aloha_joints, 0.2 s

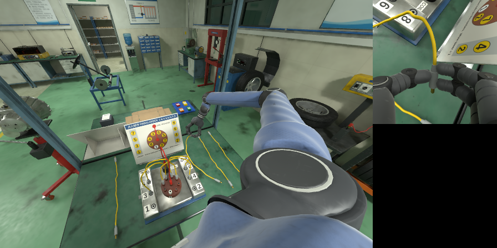R joints 66 71 -86 79 -64 27 85, 690 -591 957, 4 53 -85, 97 18 15, 7, tips 0 -17 160, 15 11 160, -15 13 161. Torso joints 907. Base. Head -40 39. Camera 121 -66 1732, 59 -49 -64, -64 -77 0
[1.147, 1.246, -1.494, 1.387, -1.110, 0.473, 1.490, 0.05, 0.000, -0.017, 0.160, 0.015, 0.011, 0.160, -0.015, 0.013, 0.161, 0.907, 0.000, 0.000, 0.000, -0.698, 0.689]

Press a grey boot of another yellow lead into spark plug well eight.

[1.012, 1.304, -1.430, 1.455, -0.943, 0.645, 1.621, 0.00, 0.000, 0.003, 0.146, 0.015, -0.004, 0.151, -0.015, -0.003, 0.151, 0.907, 0.000, 0.000, 0.000, -0.696, 0.690]
